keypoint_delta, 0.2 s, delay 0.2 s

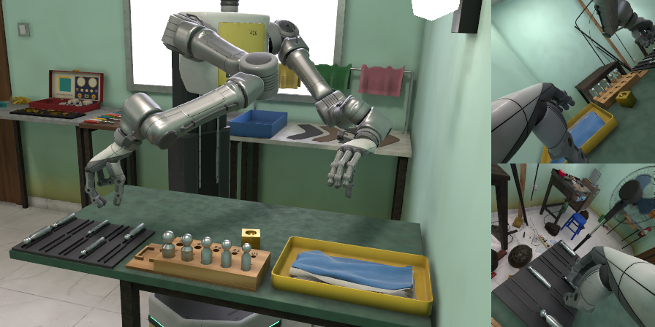R -319 412 1077, 10 100 0, -98 10 15, 22, tips 15 32 134, 26 70 135, 7 70 135, -11 44 72. L 243 375 1110, -25 87 -42, 44 49 75, 93, tips 10 4 133, 25 -106 136, 6 -106 136, -11 -107 132. Base. Camera 1303, 1 28 96, 100 -2 0

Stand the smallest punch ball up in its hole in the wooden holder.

R469526510493501528486494541t500499500i500500500m500500500r500500500 L500500500502502503498498496t500500500m500500500r500500500 B500500500
